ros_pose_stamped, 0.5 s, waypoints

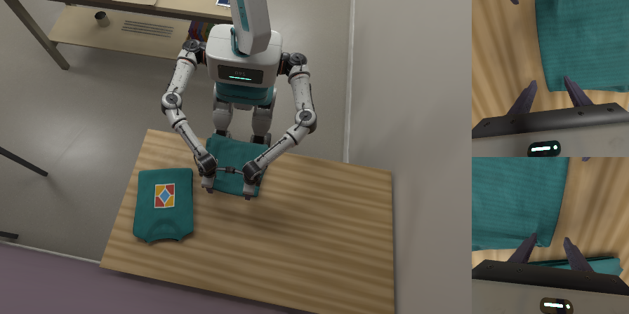R 588 -62 68, 2 0 -100, 100 -2 2, 70. L 591 119 69, 3 0 -100, -100 1 -3, 70. Base. Camera 976 121 1384, -38 -7 -92, -17 99 0
right_pose: {position: {x: 0.5882, y: -0.0625, z: 0.0684}, orientation: {x: 0.713, y: 0.701, z: 0.009, w: 0.008}}
right_gripper: {position: 0.0699}
left_pose: {position: {x: 0.5907, y: 0.1185, z: 0.0688}, orientation: {x: -0.702, y: 0.712, z: -0.009, w: 0.011}}
left_gripper: {position: 0.0703}
base: {forward: 0.0000, left: 0.0000, turn_left: 0.000}

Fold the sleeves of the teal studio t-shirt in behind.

right_pose: {position: {x: 0.5747, y: -0.0632, z: 0.1124}, orientation: {x: 0.712, y: 0.700, z: 0.043, w: 0.030}}
right_gripper: {position: 0.0748}
left_pose: {position: {x: 0.5774, y: 0.1199, z: 0.1122}, orientation: {x: -0.700, y: 0.712, z: -0.045, w: 0.030}}
left_gripper: {position: 0.0745}
